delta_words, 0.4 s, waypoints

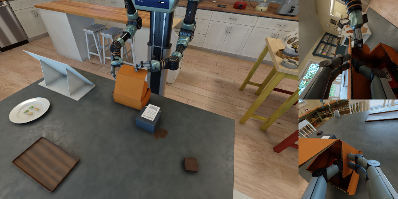R -193 554 783, 16 52 -84, -97 24 -3, 0, tips 0 -11 145, 12 5 146, -12 5 146. L -64 479 773, -98 17 -8, 13 94 31, 0, tips 0 12 144, 12 -1 146, -12 -2 145. Base. Camera 1469, 2 69 72, 100 -3 0

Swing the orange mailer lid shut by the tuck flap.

R left 1 tipaway 0t500527483i500486493m500484492 L up 11 near 5 tipaway 12 tipright 6 open 1t500478488i500520489m500518489 B500500500
